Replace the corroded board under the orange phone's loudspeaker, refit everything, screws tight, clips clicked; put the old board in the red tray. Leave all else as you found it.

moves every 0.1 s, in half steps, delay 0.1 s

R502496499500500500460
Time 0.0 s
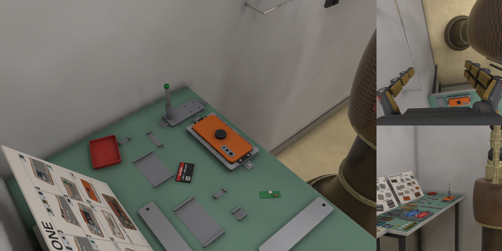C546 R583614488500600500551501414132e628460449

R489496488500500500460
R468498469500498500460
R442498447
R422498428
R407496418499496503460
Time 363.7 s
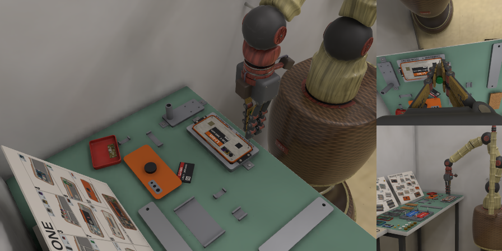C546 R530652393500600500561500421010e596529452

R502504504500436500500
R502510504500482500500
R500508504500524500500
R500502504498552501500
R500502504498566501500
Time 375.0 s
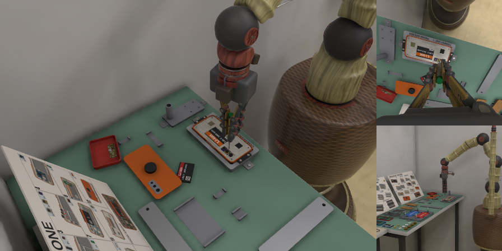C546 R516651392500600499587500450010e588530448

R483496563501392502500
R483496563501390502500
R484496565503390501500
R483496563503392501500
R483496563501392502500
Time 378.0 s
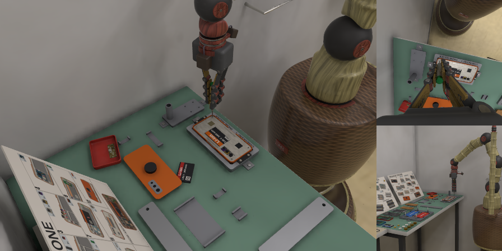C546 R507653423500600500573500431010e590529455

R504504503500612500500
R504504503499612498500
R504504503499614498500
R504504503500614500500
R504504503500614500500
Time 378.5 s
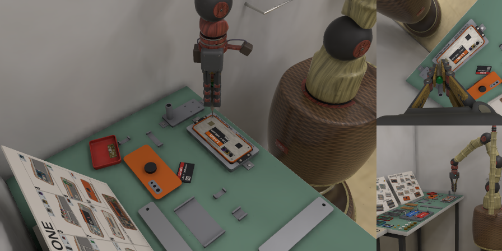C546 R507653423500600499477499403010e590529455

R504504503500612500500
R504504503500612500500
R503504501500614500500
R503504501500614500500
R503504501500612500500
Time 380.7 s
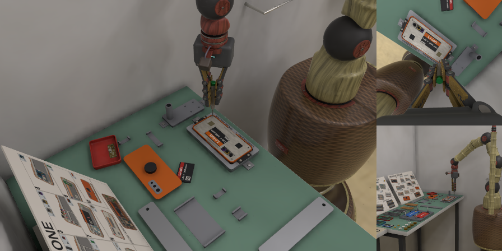C546 R508652422499600499401500515010e591529456

R499496503498384501500
R499498503498384501500
R499496503500384500500
R500498504501384502500
R499498503500384500500
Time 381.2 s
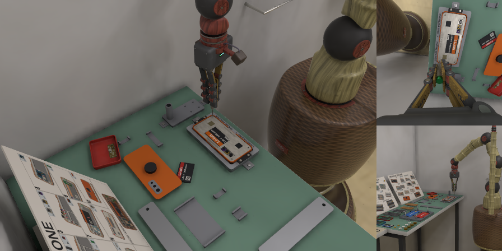C546 R507652423500600499440499420010e591529456

R501498502500382500500
R500496500500382500500
R500496500500384500500
R501496502500384500500
R501498502498384501500
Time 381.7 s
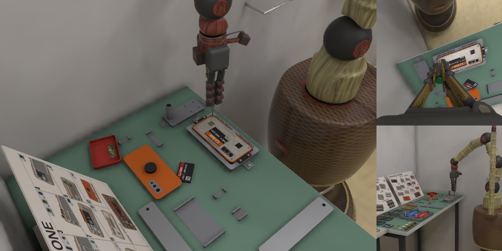C546 R507652422500600500542500409010e590529455

R500498500498384501500
R500496500500384500500
R500496500501382502500
R503498501500382500500
R503498501500384500500
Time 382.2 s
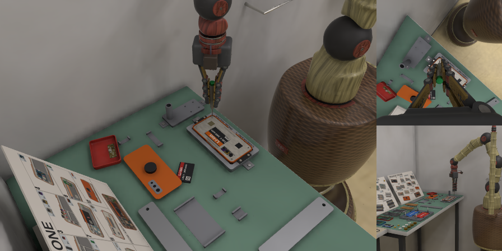C546 R507652422500600500600500495010e590529455

R503498501498392501500
R503504501498432501500
R502510504500482500500
R501508502500544500500
R501502502500592500500
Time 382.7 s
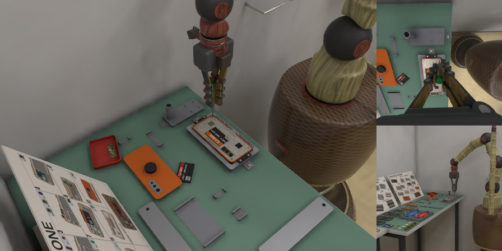C546 R507653422500600500578500562010e590529455

R501502502500614500500
R500502504500618500500
R500502504500618500500
R502502504500618500500
R502502504500618500500
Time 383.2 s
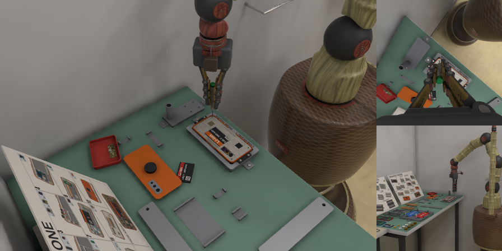C546 R507653422500600500596500471010e590529455

R503502505500618500500
R503502505500620500500
R505502504500620500500
R504502503502618499500
R504502503501618497500
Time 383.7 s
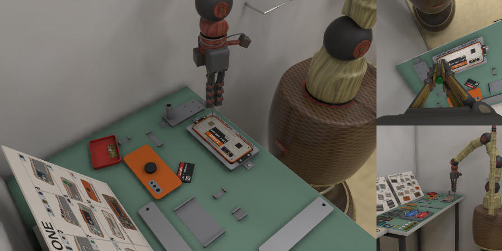C546 R507653423499600499519499402010e590529455

R504502503499618498500
R504502503500620500500
R505502502500620500500
R505502502499618498500
R505502502499618498500
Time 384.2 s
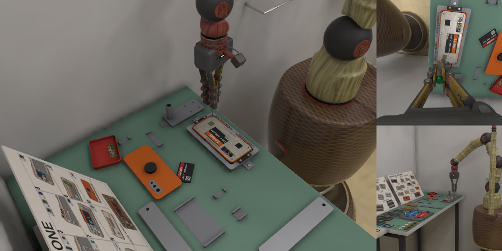C546 R507653423499600499422499437010e591529455

R503502501499618498500
R503502501499618498500
R503502501500618500500
R503502501500618500500
R503502501500610500500
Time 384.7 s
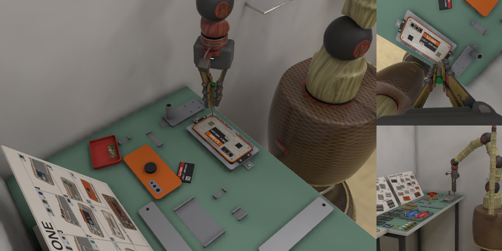C546 R508653422499600499408499539010e591529455

R503502501500570500500
R503502501500528500500
hold
hold
R501494502499500498500
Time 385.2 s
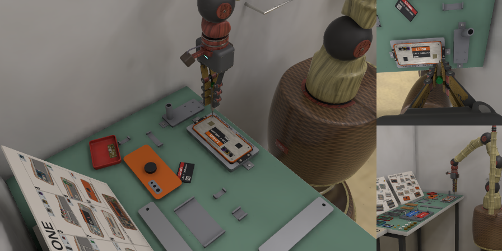C546 R508653422498600500441499581010e591529455

R501488502499492498500
R501488502500452500500
R502492504500408500500
R502496504500388500500
R502496504498384501500
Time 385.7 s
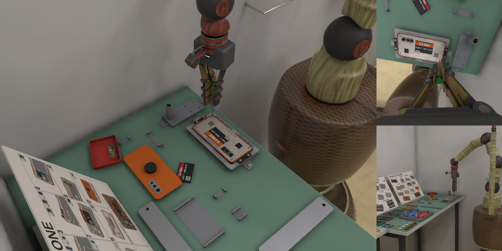C546 R508652422499600500417499555010e591529456

R502498504498384501500
R502498504500384500500
R499496503500384500500
R499496503500384500500
R499498503500384500500
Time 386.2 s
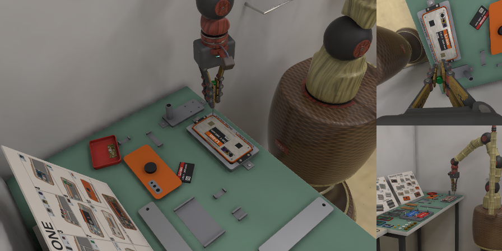C546 R508652422500600499412499453010e591529456

R501498502500382500500
R501496502500382500500
R499496503498384501500
R499498503498384501500
R499498503500384500500
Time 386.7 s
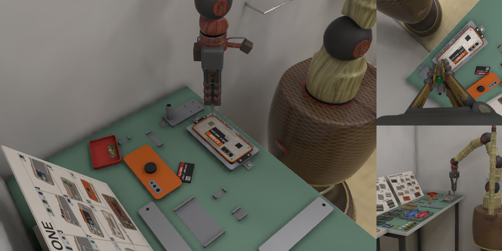C546 R507652423500600499500499400010e591529456

R500496500501384502500
R500496500501384502500
R503498501500382500500
R502498499500382500500
R500496500498384501500
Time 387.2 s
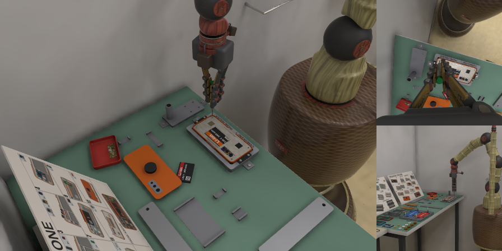C546 R507652423500600500589500454010e590529455

R500496500498384501500
R503498501500384500500
R503498501500392500500
R503504501500432500500
R501510502498482501500
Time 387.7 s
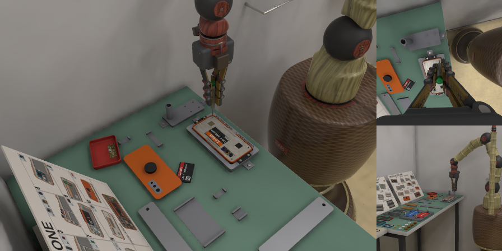C546 R507652422500600500584500554010e590529455

R502508504498544501500
R502502504500592500500
R502502504502614499500
R502502504502618499500
R502502504500618500500
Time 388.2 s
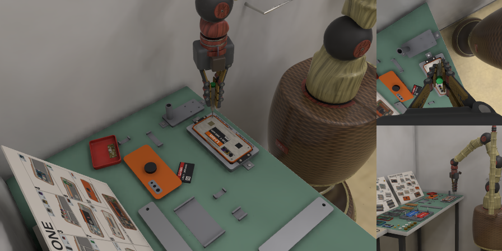C546 R507653422499600500599501513010e590529455

R503502505500618500500
R503502505499618498500
R503502505499618498500
R504502503501618497500
R504502503502620499500
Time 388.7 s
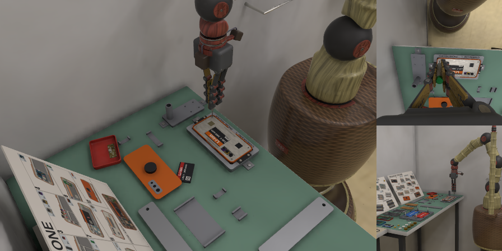C546 R507653422499600499559500419010e590529455

R504502503500620500500
R505502504499618498500
R504502503499618498500
R505502502499618498500
R505502502500618500500
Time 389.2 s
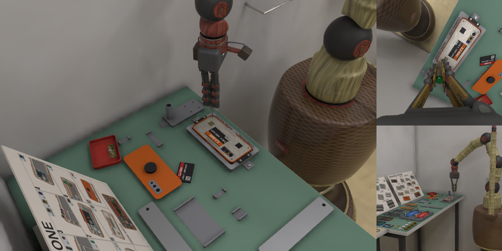C546 R507653423500600499456499410010e590529455

R504502500500620500500
R504502500499620498500
R503502501499618498500
R503502501500618500500
R503502501500618500500
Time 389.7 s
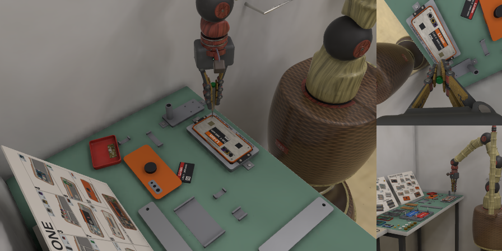C546 R508653422499600499400499497010e590529455

R503502501500618500500
R503502501500610500500
R503502501500570500500
R503502501500528500500
hold
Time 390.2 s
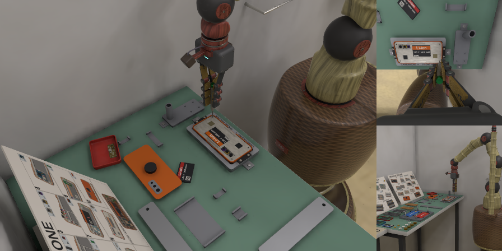C546 R508653422499600500438499579010e591529455

hold
R502494504
R501488502497492499500
R501488502498452501500
R502492504500410500500
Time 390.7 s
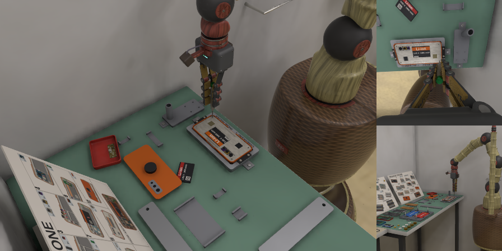C546 R507653422499600499439500579010e591529455

R502496504500388500500
R502496504500384500500
R502496504500384500500
R502496504500384500500
R499498503500382500500
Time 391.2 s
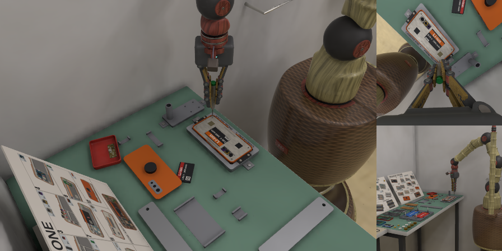C546 R508652422499600499400499494010e591529456

R499498503500382500500
R499498503500384500500
R501496502498384501500
R501496502498384501500
R499496503500384500500
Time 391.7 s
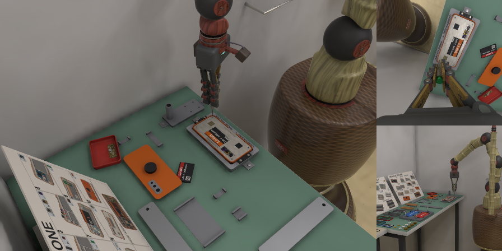C546 R507652423500600499458499409010e591529456

R499498503500384500500
R500498500500384500500
R500498500501382502500
R501496502501382502500
R501496502500384500500
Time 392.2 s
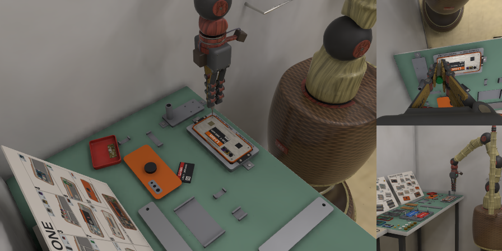C546 R507652422500600500561500421010e590529455

R500496500500384500500
R500498500500384500500
R502498499498384501500
R503498501498384501500
R503498501500390500500
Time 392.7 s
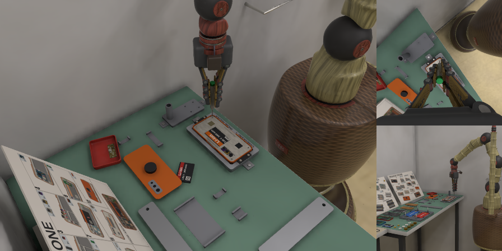C546 R507652422500600500599500516010e590529455

R503504501500430500500
R501510502500482500500
R502508504500544500500
R502502504500592500500
R502502504500614500500
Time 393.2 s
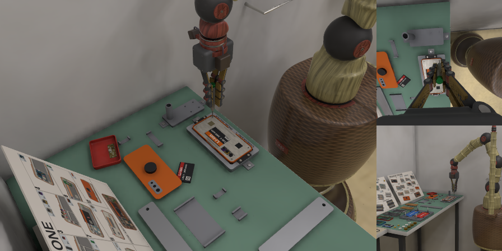C546 R507653422500600500585500552010e590529455

R502502504500618500500
R502502504500618500500
R502502504500618500500
R502502504499620498500
R503502505499620498500
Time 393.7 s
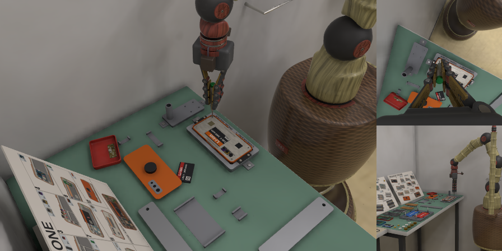C546 R507653422499600500587501451010e590529455

R505502504499618498500
R504502503500618500500
R504502503502620499500
R504502503499620498500
R504502503499618498500
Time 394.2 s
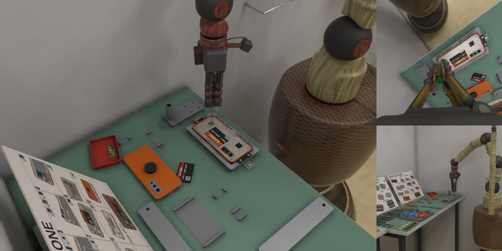C546 R507653423499600500497500400010e590529455

R505502502500618500500
R505502502500618500500
R505502502500618500500
R504502500499620498500
R503502501499620498500
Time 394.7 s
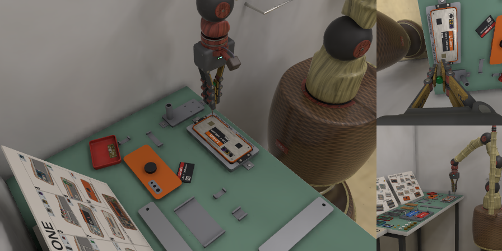C546 R508653423499600500411499455010e591529455

R503502501497618499500
R503502501498618501500
R503502501500618500500
R503502501500610500500
R503502501500570500500
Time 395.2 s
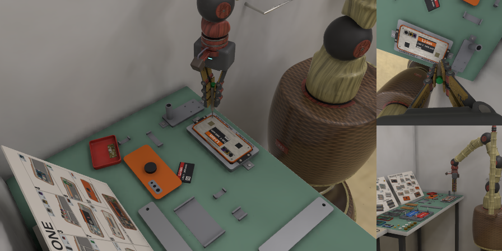C546 R508654422499600499419499558010e591529455

R503502501500528500500
R503502501499506498500
hold
hold
R503494501
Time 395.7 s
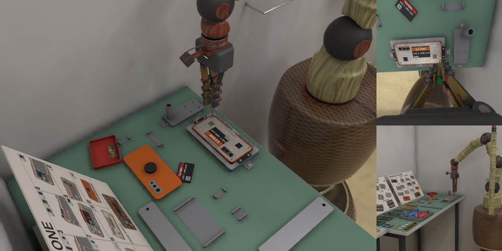C546 R507654422499600500441500580010e591529455

R501488502500492500500
R501488502500452500500
R502492504500410500500
R502496504500388500500
R502496504500384500500
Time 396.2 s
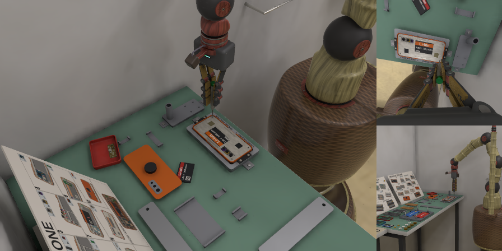C546 R508652422499600500417500556010e591529456

R502496504500384500500
R502496504498384501500
R499498503498384501500
R499498503500382500500
R499498503500382500500
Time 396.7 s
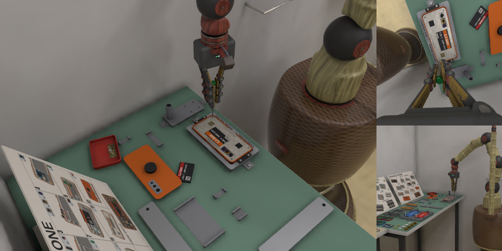C546 R508652422499600499412499453010e591529456

R501496502500384500500
R501496502500384500500
R499496503500384500500
R499498503500384500500
R499498503500384500500
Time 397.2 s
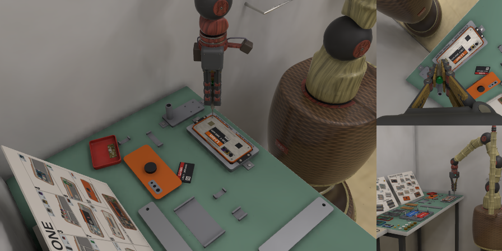C546 R507652423500600499500499400010e591529455

R500498500498382501500
R500496500498382501500
R501496502501384502500
R502498499501384502500
R502498499500384500500
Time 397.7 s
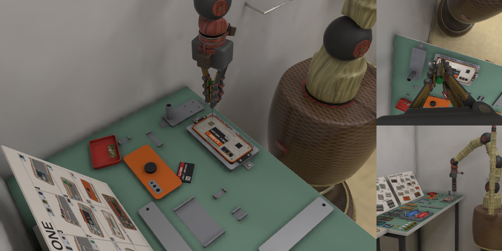C546 R507652423500600500588500453010e590529455

R502498499500384500500
R501496502498384501500
R503498501498390501500
R503504501500432500500
R503510501500482500500
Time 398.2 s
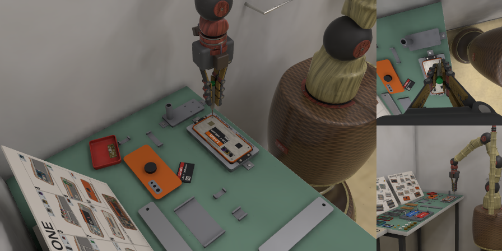C546 R507652422499600500584501555010e591529455

R501508502500544500500
R500502504500592500500
R500502504500614500500
R500502504500618500500
R502502504500618500500
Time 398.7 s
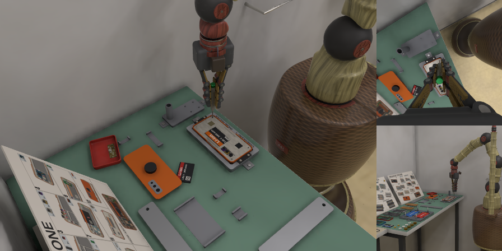C546 R507653422500600500599500513010e590529455

R503502505500618500500
R503502505500618500500
R503502505499618498500
R505502504501620497500
R504502503501620497500
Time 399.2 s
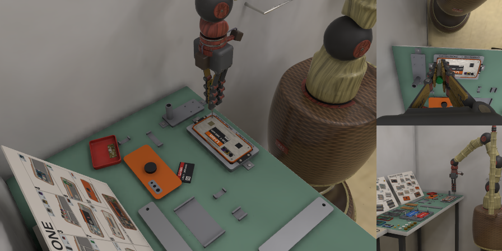C546 R507654422499600499559500419010e590529455

R504502503502618499500
R505502502500618500500
R505502502500618500500
R505502502497618499500
R505502502497618499500
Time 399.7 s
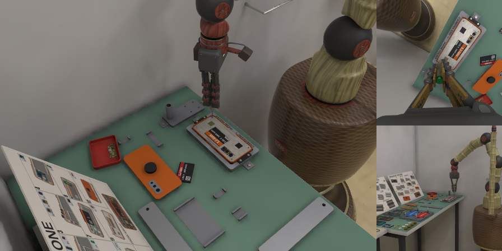C546 R507654423499600500456499410010e590529455

R505502502499620498500
R504502500499620498500
R504502500499618498500
R503502501499618498500
R503502501499618498500
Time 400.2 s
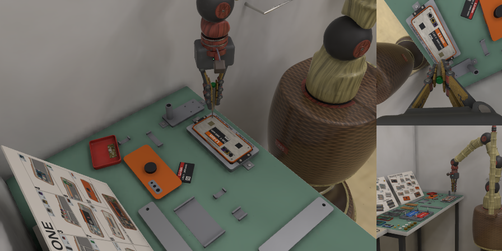C546 R508654422499600499400499497010e591529455

R503502501500618500500
R503502501500610500500
R503502501500570500500
R503502501499528498500
hold
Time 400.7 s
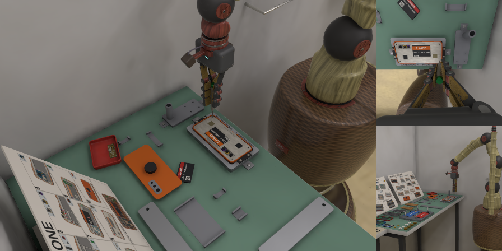C546 R508654422499600500439499579010e591529455

hold
R503494501
R501488502500492500500
R501488502500452500500
R502492504500408500500
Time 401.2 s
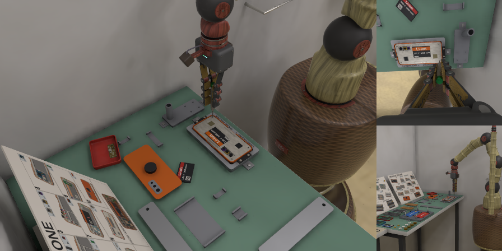C546 R507653422499600499439500579010e591529455

R502496504500388500500
R502496504498384501500
R502498504498384501500
R502498504500384500500
R499496503500384500500
